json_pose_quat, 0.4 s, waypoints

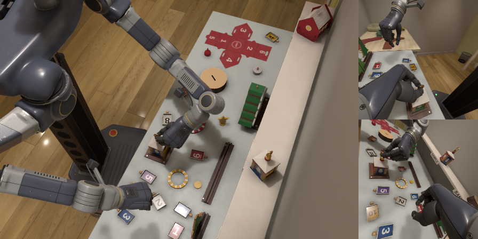R 330 -361 152, 0 0 -100, 83 55 0, 8, tips 15 30 124, 16 62 125, 6 44 74, -10 40 66, -21 39 60. L 324 -116 119, -66 15 -74, 23 97 0, 0, tips 15 -40 124, 17 -49 124, 6 -45 63, -10 -42 57, -22 -41 52. Base. Camera 566 -665 1208, -14 49 -86, 98 21 -4
{"right": {"position": [0.330, -0.361, 0.152], "rotation": [0.001, -0.474, -0.881, -0.002], "gripper": 0.008, "thumb": [0.015, 0.030, 0.124], "index": [0.016, 0.062, 0.125], "middle": [0.006, 0.044, 0.074], "ring": [-0.010, 0.040, 0.066], "little": [-0.021, 0.039, 0.060]}, "left": {"position": [0.324, -0.116, 0.119], "rotation": [0.359, -0.106, -0.926, -0.042], "gripper": 0.000, "thumb": [0.015, -0.040, 0.124], "index": [0.017, -0.049, 0.124], "middle": [0.006, -0.045, 0.063], "ring": [-0.010, -0.042, 0.057], "little": [-0.022, -0.041, 0.052]}, "base": [0.000, 0.000, 0.000]}

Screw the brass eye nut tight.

{"right": {"gripper": 0.007, "index": [0.016, 0.063, 0.125], "middle": [0.007, 0.044, 0.074]}, "left": {"position": [0.323, -0.116, 0.118], "rotation": [0.354, -0.176, -0.916, -0.070], "thumb": [0.016, -0.045, 0.122], "index": [0.018, -0.045, 0.122], "ring": [-0.011, -0.043, 0.056], "little": [-0.021, -0.041, 0.052]}}
